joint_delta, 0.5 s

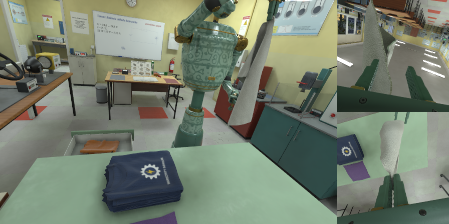R joints 118 -4 -74 46 -146 148 173, 486 4 1621, 17 0 -99, 0 100 0, 5. L joints -17 6 -18 102 -36 8 32, 417 88 1164, 92 -39 -1, 39 92 -1, 52. Torso joints 650. Base. Camera 1132 -633 1459, -86 29 -41, 26 96 13

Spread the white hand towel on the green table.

R501500500501500500501502 L534432561350497747335500 B500500500
